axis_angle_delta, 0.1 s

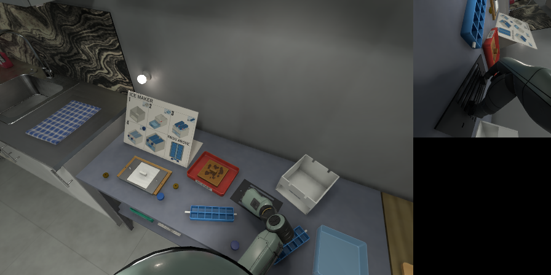R 424 -368 23, 37 -56 -74, 84 55 1, 59, tips 20 3 150, 20 110 152, 8 54 79, -14 51 71. Base. Head -18 47. Camera 106 -25 881, 65 -21 -73, -31 -95 0

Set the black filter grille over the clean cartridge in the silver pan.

position: 0.0 0.0 0.5; rotation: -0.25 0.87 -0.43 0.2; gripper: 4.4; thumb: 0.0 1.4 0.0; index: 0.0 -1.2 0.1; middle: 0.0 0.0 -0.1; ring: 0.0 0.0 -0.2
base: 0.0 0.0 0.0
head: 0.1 0.0
